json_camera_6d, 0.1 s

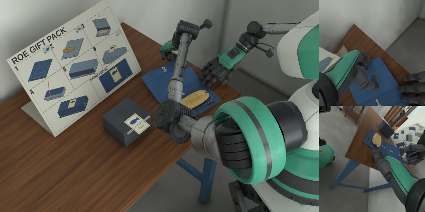R 251 -99 1587, -12 68 73, -83 33 -45, 30, tips 55 104 74, 27 144 97, 5 154 101, -18 145 97, -40 123 85. L 69 -157 1549, 12 76 64, 57 48 -67, 31, tips 16 -16 107, 16 -81 108, 6 -44 75, -10 -40 66, -21 -39 60. Base. Camera 1953, -1 -64 -77
{"right": {"position": [0.251, -0.099, 1.587], "rotation": [0.550, 0.655, -0.518, -0.826, 0.334, -0.453], "gripper": 0.030, "thumb": [0.055, 0.104, 0.074], "index": [0.027, 0.144, 0.097], "middle": [0.005, 0.154, 0.101], "ring": [-0.018, 0.145, 0.097], "little": [-0.040, 0.123, 0.085]}, "left": {"position": [0.069, -0.157, 1.549], "rotation": [0.816, -0.442, 0.373, 0.565, 0.475, -0.674], "gripper": 0.031, "thumb": [0.016, -0.016, 0.107], "index": [0.016, -0.081, 0.108], "middle": [0.006, -0.044, 0.075], "ring": [-0.010, -0.040, 0.066], "little": [-0.021, -0.039, 0.060]}, "base": [0.000, 0.000, 0.000]}

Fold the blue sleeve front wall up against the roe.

{"right": {"position": [0.256, -0.092, 1.598], "rotation": [0.548, 0.646, -0.531, -0.835, 0.380, -0.399], "gripper": 0.015, "thumb": [0.055, 0.104, 0.074], "index": [0.026, 0.143, 0.097], "middle": [0.004, 0.129, 0.123], "ring": [-0.018, 0.145, 0.097], "little": [-0.040, 0.123, 0.085]}, "left": {"position": [0.075, -0.162, 1.534], "rotation": [0.817, -0.441, 0.372, 0.563, 0.472, -0.678], "gripper": 0.028, "thumb": [0.016, -0.016, 0.107], "index": [0.017, -0.073, 0.106], "middle": [0.006, -0.044, 0.075], "ring": [-0.010, -0.041, 0.066], "little": [-0.021, -0.039, 0.060]}, "base": [0.000, 0.000, 0.000]}
